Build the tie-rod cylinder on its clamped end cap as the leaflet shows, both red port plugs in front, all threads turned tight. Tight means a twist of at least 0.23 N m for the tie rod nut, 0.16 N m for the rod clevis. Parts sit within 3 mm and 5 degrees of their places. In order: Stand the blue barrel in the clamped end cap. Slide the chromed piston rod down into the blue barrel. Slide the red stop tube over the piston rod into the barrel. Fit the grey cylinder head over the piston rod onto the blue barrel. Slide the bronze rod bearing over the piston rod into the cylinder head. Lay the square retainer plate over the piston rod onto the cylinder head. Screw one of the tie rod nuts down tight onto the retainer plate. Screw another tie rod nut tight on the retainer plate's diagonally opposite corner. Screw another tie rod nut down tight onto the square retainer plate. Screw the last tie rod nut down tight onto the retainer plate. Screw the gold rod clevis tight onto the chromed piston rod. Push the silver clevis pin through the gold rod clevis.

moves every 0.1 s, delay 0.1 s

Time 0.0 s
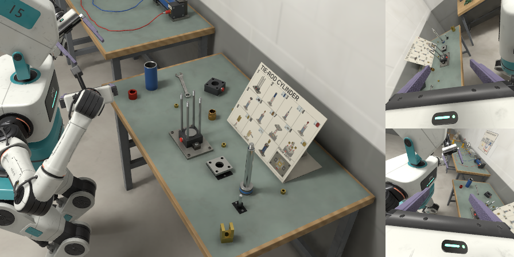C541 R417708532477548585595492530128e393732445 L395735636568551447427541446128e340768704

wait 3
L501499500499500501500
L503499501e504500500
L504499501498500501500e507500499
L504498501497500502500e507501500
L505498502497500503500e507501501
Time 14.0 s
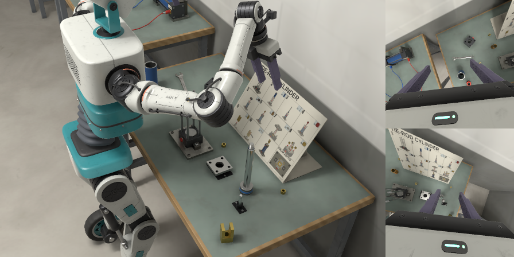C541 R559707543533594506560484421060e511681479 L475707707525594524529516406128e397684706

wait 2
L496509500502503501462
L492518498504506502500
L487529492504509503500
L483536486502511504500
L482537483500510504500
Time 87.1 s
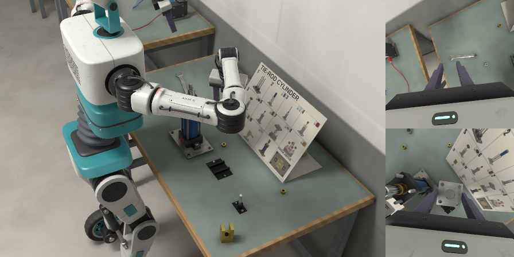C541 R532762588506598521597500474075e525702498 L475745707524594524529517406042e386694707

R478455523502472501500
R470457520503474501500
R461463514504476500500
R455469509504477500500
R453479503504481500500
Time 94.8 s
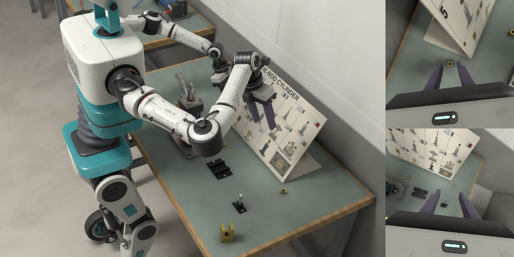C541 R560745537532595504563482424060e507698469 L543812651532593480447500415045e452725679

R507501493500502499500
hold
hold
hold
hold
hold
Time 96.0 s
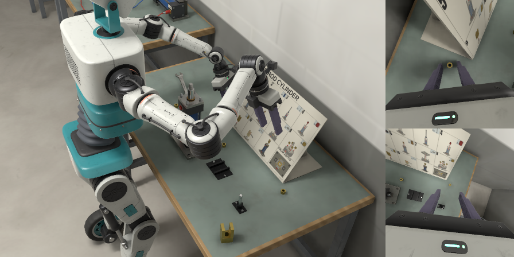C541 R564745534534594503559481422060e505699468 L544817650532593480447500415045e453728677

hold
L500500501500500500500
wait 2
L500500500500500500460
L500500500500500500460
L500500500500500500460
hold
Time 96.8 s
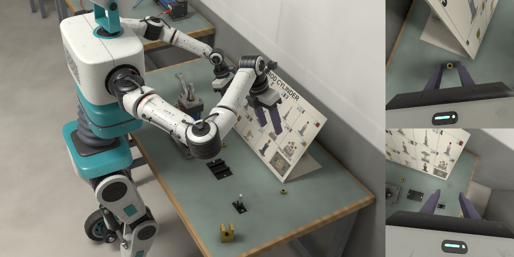C541 R564745534534594503559481422060e505699468 L545818650532593480447500415045e454729675

L500500500500500500460
L500500500500500500480
hold
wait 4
L500491500
L500483499
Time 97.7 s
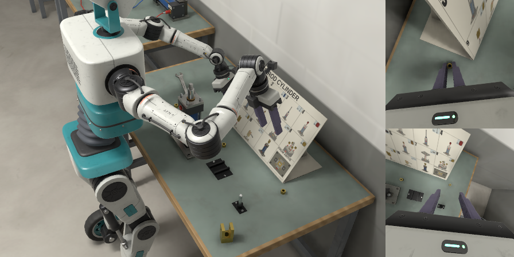C541 R564745534534594503559481422060e505699468 L545818650532593480447500415016e454729675

L496477497500501500500
L492474492500503501500
L488471489500504501500
L485470486500505501500
L483470483500506500500
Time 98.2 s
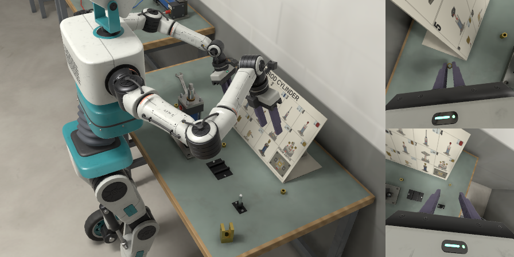C541 R564745534534594503559481422060e505699468 L542806647531593479444500417016e452722681

L481469481500507501500
L478466479500508501500
L475463476500509501500e493476511
L474462475500511501500
L474462475499511501500
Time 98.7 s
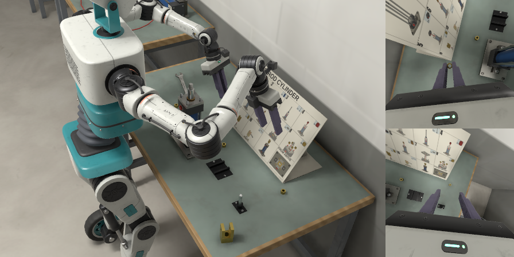C541 R564746534534594503559481422060e505699468 L530787636528593476433501425016e447711688

L473462474499511501500
L472462474499511501500
L472463473500511501500
L473464473500511501500
L472465472499510501500
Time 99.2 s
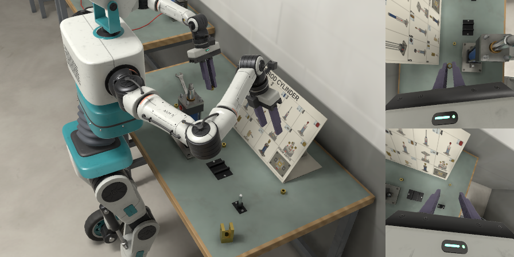C541 R564745534534594503559481422060e506699468 L516767622522593471420501441016e444701691

L472468473499508500500
L475474476499506500500
L479481480499505500500
L485491485
L490500490499502501500
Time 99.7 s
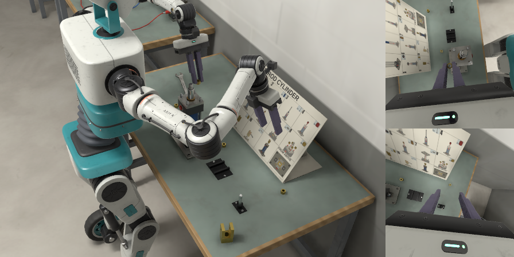C541 R564745534534594503559481422060e506699468 L502751609518593467412501452016e444693691

L495508494
L499512498
L500508500
hold
L500500500
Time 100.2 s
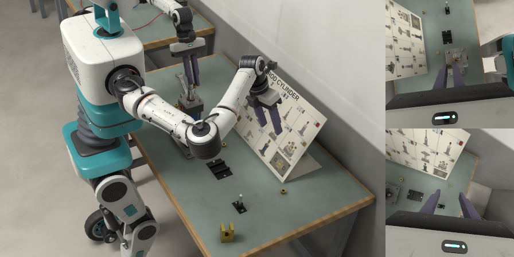C541 R564745534534594503559481422060e506699468 L499754606517593466411499454016e445695690

hold
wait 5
L500503500
L499506501501500499500
L499508501e499499501
L499507500
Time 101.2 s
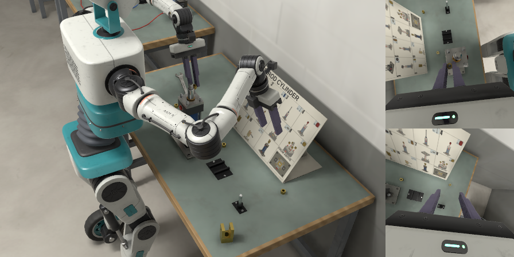C541 R564745534534594503559481422060e505699468 L499755606517593467411500454016e445695690

L500506500
L500508500
L500507500
L500506500
L500504500
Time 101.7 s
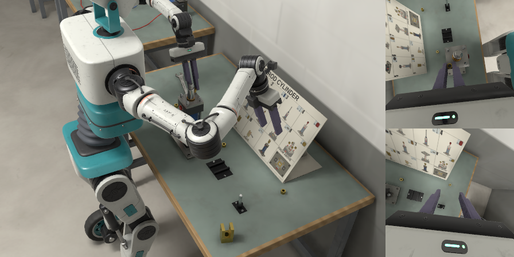C541 R564745534534594503559481422060e505698468 L499759606518593467411500454016e445696691

hold
hold
L500500500
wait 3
L500500500500500500510
L500500500500500500507
hold
hold
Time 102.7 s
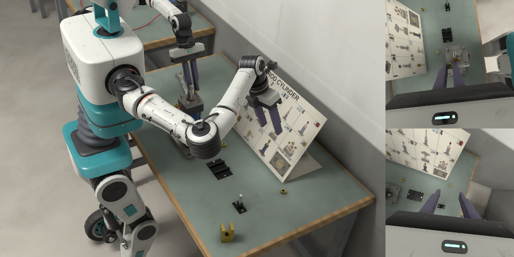C541 R564745534534594503559481422060e505698468 L499760606518593467411500454020e445697691

hold
L500499500505500503500
L500498499511500506500
L501498499515500507500
L500499500516500507500
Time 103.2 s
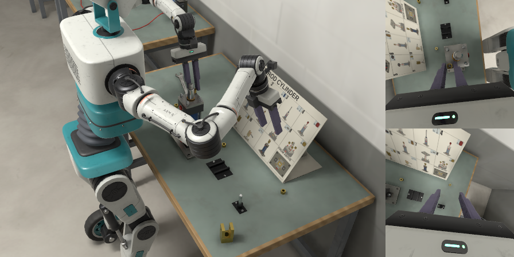C541 R564745534534594503559481422060e505698468 L499759606512597477411500454023e449694687

L499500501515500508500
L500500501514498508500
L500501500509481505500
L500501500504459502500
L500501501501448500500
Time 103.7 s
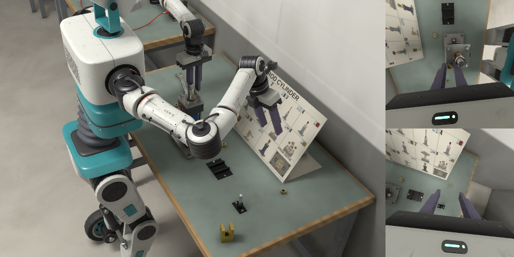C541 R564746534534594503559481422060e506698468 L499760606500600500422500437023e460686671

L501501500500445499500
L500501499499445500500e498489498
L500500499499445500500
L500500500500444500500
L500500500500444500500
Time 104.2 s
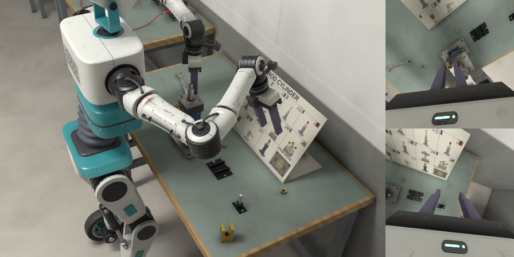C541 R564745534534594503559481422060e505698468 L499760606500600500515500401023e460681670

L500500500500445500500
L500500500500447500477
L500501500500464500500
L500500500500485500500
hold
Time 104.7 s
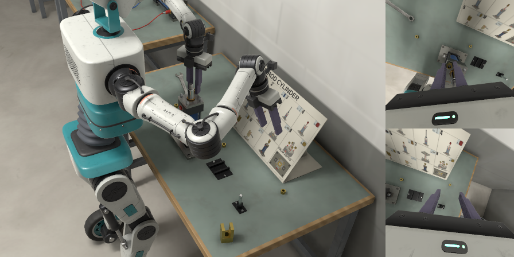C541 R564745534534594503559481422060e505698468 L499760606500600500584500446023e459677668

L500500500
hold
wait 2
L500500500500523500500
L500500500500546500500
L501500500500553500500
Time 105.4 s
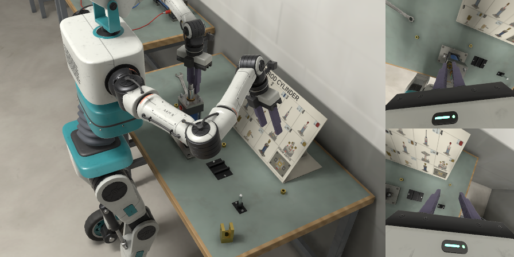C541 R564745534534594503559481422060e505698468 L499760606500600500576500436016e459678668

L501500500500553500500
L501501500500553500500
L501501500500553500500
L501501499500554500500
L501501499500554500500e501505501
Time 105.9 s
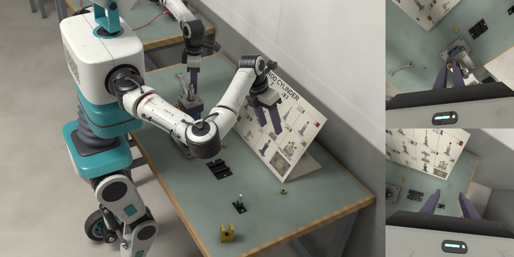C541 R564745534534594503559481422060e505698468 L499760606500600500486500401016e460684670

L501501499500554500500
L501501499500553500500
L501501499500553500500
L500501499500554500500
L500501499500554500500
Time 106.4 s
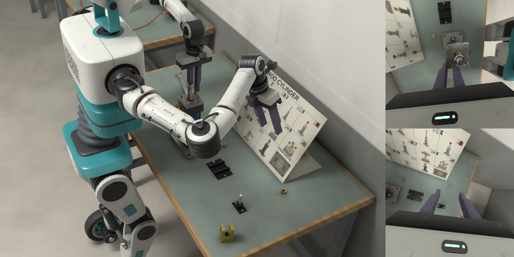C541 R564745534534594503559481422060e505698468 L499760607500600500409500459016e461687671

R500500500 L500501499500554500500
L500501499500553500500
L500501499500553500500
L500501499500554500500
L500501499500554500500e501503499
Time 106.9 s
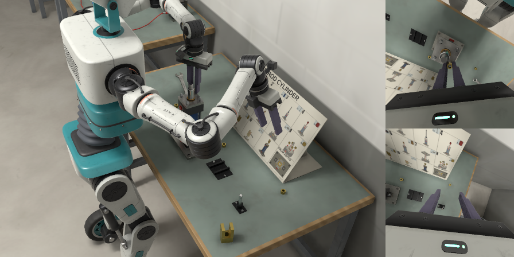C541 R564745534534594503559481422060e505698468 L499760607500600500417500556016e461691671

L500501499500554500500
L500501499500554500500
L500501499500553500500
L500501499501553500500
L500501499500554500500
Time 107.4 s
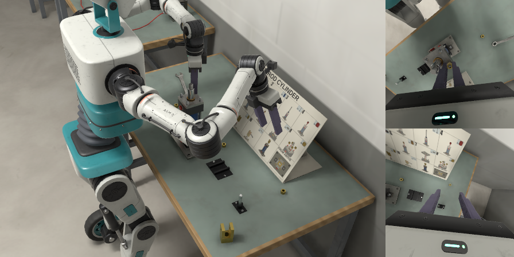C541 R564745534534594503559481422060e505698468 L499760606500600500504500600016e461693672

L500501500500550500510
L500501500500531500507
L500501500500511500500
hold
hold
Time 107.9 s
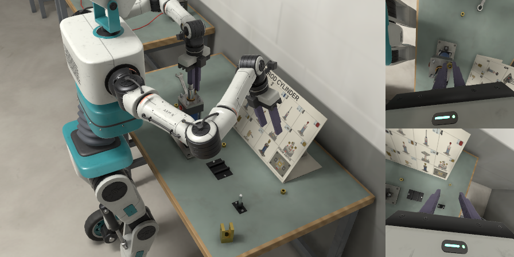C541 R564745534534594503559481422060e505698468 L499760606500600500567500574025e462695672

hold
hold
hold
L500500500500476500500
L500500500500452500500e500494499
L500500500500443500500
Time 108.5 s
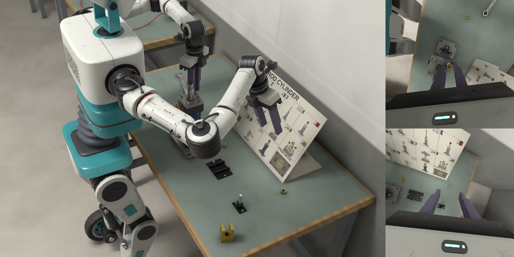C541 R564745534534594503559481422060e505698468 L499761606500600500546500589023e462695672

L500500499500442500500
L500500500500442500500
L500500500500442500500
L500501500500443500500
L500500500500443499500e499492499
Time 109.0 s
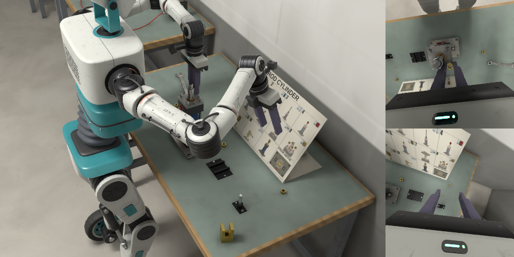C541 R564745534534594503559481422060e505698468 L499761606500600500443500582023e462692671

L500500500500442500500
L500500500499442500500
L501500500499442500500
L500500500500443500500
L500500500500443500500
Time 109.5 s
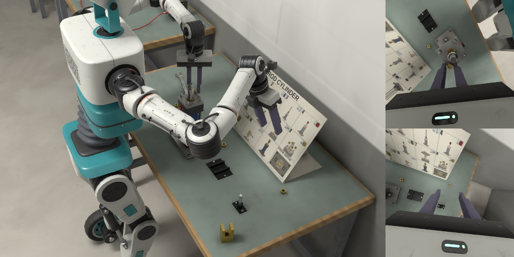C541 R564745534534594503559481422060e505699468 L499761606500600500401500487023e461689671

L500500500500442499500e499490498
L500500500500442499500
L500500499499443500500
L501501499499443500500
L501500500500442500500
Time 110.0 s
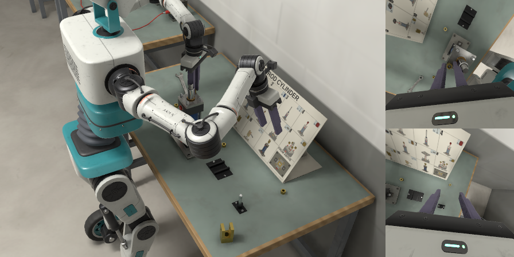C541 R564745534534594503559481422060e505698468 L499761606500600500465500406023e460685670

L500500500500442500500
L501500499500442499500e498488497
L500500499500443500500
L500500500500443500500
L500500501500442500500
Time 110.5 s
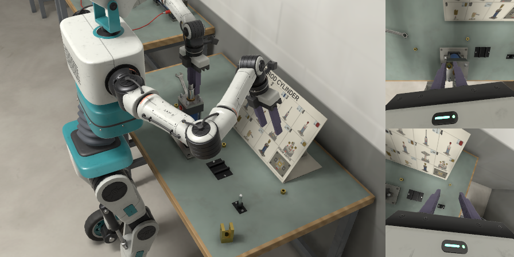C541 R564745534534594503559481422060e505698468 L499761606500600500567500426023e460680669

L500500500500446500477
L500500500500467500500
L500500500500488500500
L500500500
L500500500500504500500
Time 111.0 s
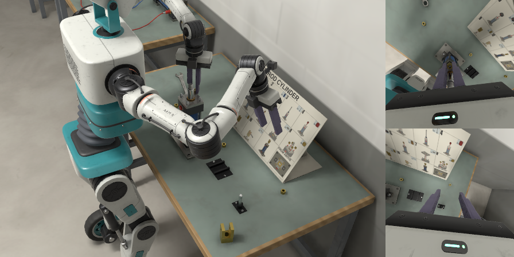C541 R564745534534594503559481422060e505698468 L499761606500600501598500480016e459676668

L500500500500525500500
L500500500500547500500
L500500500500556500500
L500500500500557500500e501508503
L500500500500557500500
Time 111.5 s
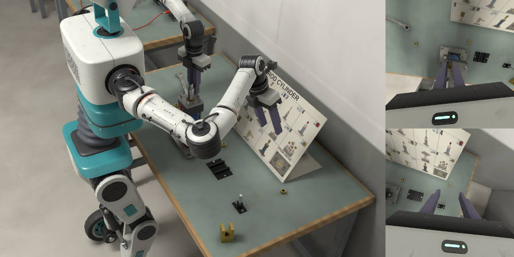C541 R564745534534594503559481422060e505698468 L499761606500600500563500422016e460680669

L501500500500557500500
L501500500500558500500
L501500499500558500500
L501500499500557500500
L500500499500557500500
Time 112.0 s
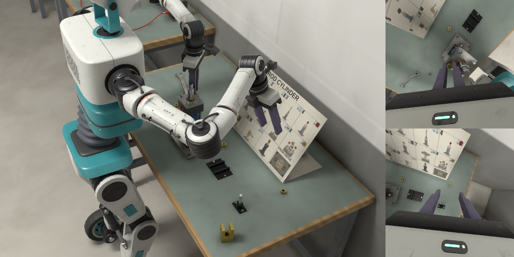C541 R564745534534594503559481422060e505698468 L499761607500600500460500408016e460685670

L500499499500558500500
L500499499500558500500e501504500
L500499499500558500500
L500499499500558500500
L500499499500557500500
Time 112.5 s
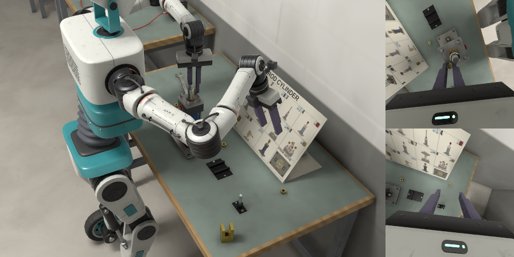C541 R564745534534594503559481422060e505698468 L499761607500600500400500493016e461689671

L500499499500557500500
L500499499501558500500
L500499499501558500500
L500499499500557500500
L500499499500557500500
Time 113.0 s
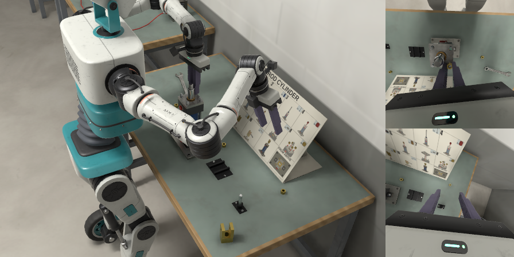C541 R564745534534594503559481422060e505698468 L499761607500600500448500585016e461692671

L500499499501558500500e501499498
L500499499501558500500
L500499499500558500500
L500499500500554500510
L500499500501533500507
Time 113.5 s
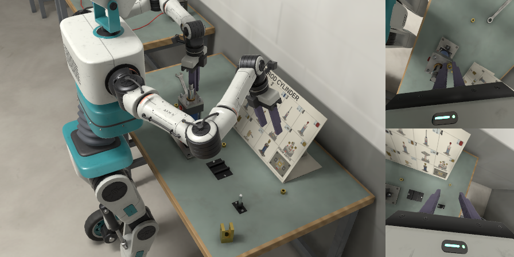C541 R564745534534594503559481422060e505698468 L499761606500600500551500586016e462694672

L500499500501511500500
L500499499500502500500
hold
hold
hold
hold
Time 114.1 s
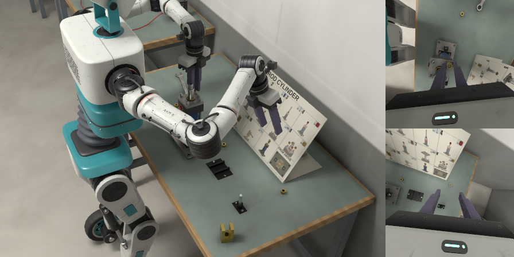C541 R564745534534594503559481422060e505698468 L499760606500600500567499574023e462695671

hold
L499500500500475500500
L499500500500451500500
L500500500500443500500
L501500501500443500500
L501500501500443500500
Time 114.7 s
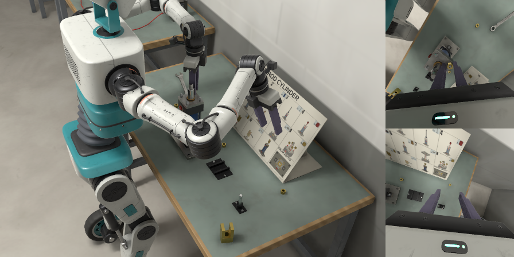C541 R564745534534594503559481422060e505698468 L499761606500600500516500599023e462694671

L500500500500442499500
L500500500500442500500e499493500
L500500500500442500500
L500500500500442500500
L500500500500443500500
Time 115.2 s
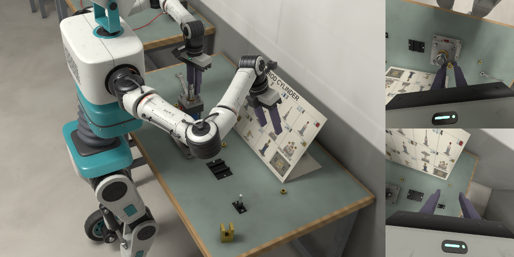C541 R564745534534594503559481422060e505698468 L499761606500600501419500559023e461691671

L500500500499443499500
L500500500499442499500e498491500
L500500500500442500500
L500500500500443500500
L500500500499443500500
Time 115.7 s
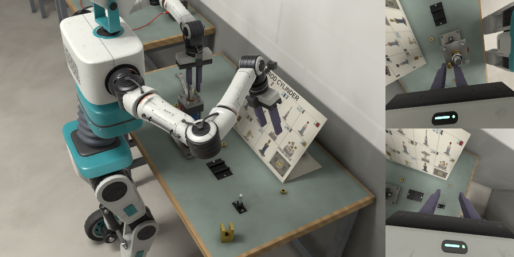C541 R564745534534594503559481422060e505698468 L499761606500600501410501456023e461687671

L501500499499442500500
L502501499500442500500
L500500499500442499500
L499500500500442499500
L501500499500443500500e498488497
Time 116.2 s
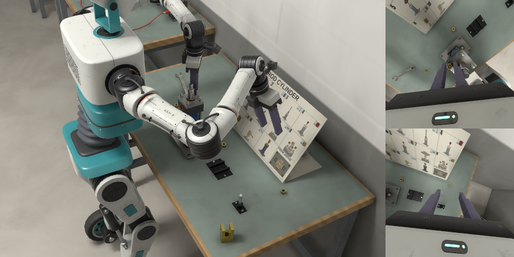C541 R564745534534594503559481422060e505698468 L499760606500600501498501400023e460684670

L501500499500443500500
L500500500500442500500
L499500501500442500500
L500500500500447500477
L501500500500467500500
